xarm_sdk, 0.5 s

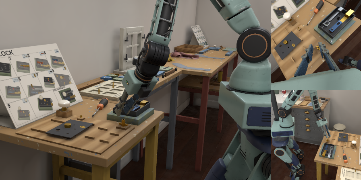R 442 -93 76, 35 -49 -80, -82 -57 -1, 26. Base. Camera 410 1008 429, -1 -97 -25, -100 0 4
arm.set_servo_cartesian([441.7, -92.6, 75.9, -179.6, -36.8, -55.5])
arm.set_gripper_position(162)
base.move(0.0, 0.0, 0.0)

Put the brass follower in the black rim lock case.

arm.set_servo_cartesian([439.1, -97.0, 62.8, -180.0, -36.0, -54.0])
